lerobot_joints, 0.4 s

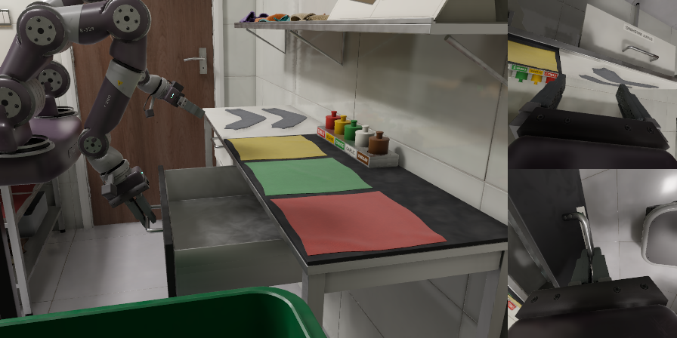R joints 2 32 38 138 -1 -54 -91, 313 -195 764, 45 0 -89, -89 0 -45, 10. L joints 13 0 43 119 -1 -38 0, 483 281 933, 80 17 -58, -21 98 0, 94. Torso joints 639. Base. Camera 338 -1199 1208, 22 93 -31, 97 -23 0
{"right_j1.pos": 2.3, "right_j2.pos": 31.7, "right_j3.pos": 37.8, "right_j4.pos": 137.8, "right_j5.pos": -1.2, "right_j6.pos": -54.2, "right_j7.pos": -91.5, "right_grip.pos": 10, "left_j1.pos": 12.5, "left_j2.pos": 0.3, "left_j3.pos": 43.4, "left_j4.pos": 119.0, "left_j5.pos": -0.7, "left_j6.pos": -37.6, "left_j7.pos": 0.4, "left_grip.pos": 100, "t1.pos": 639.1, "forward.pos": 0.0, "left.pos": 0.0, "turn_left.pos": 0.0}

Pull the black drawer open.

{"right_j1.pos": 2.9, "right_j2.pos": 28.8, "right_j3.pos": 40.8, "right_j4.pos": 137.2, "right_j5.pos": -2.0, "right_j6.pos": -51.6, "right_j7.pos": -90.7, "right_grip.pos": 0, "left_j1.pos": 12.5, "left_j2.pos": 1.1, "left_j3.pos": 41.7, "left_j4.pos": 120.1, "left_j5.pos": -0.7, "left_j6.pos": -37.7, "left_j7.pos": 0.4, "left_grip.pos": 100, "t1.pos": 637.1, "forward.pos": 0.0, "left.pos": -0.1, "turn_left.pos": 0.0}
